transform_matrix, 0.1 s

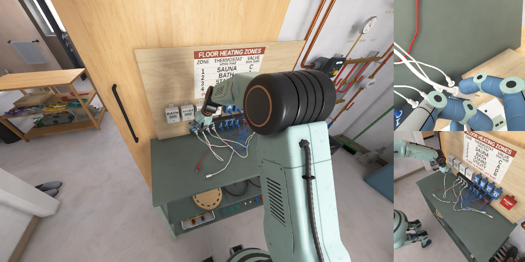R 598 23 194, 31 23 -92, 76 53 38, 18, tips 0 28 101, 11 2 133, -12 3 133. Base. Camera 53 186 685, 72 -21 -66, -29 -96 0
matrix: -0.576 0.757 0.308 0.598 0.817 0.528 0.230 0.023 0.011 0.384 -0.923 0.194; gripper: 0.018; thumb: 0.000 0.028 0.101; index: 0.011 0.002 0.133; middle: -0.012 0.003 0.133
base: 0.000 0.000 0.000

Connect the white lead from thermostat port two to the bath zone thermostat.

matrix: -0.408 0.845 0.345 0.623 0.913 0.376 0.160 0.060 0.005 0.380 -0.925 0.195; gripper: 0.004; index: 0.001 0.001 0.127; middle: -0.002 0.001 0.127
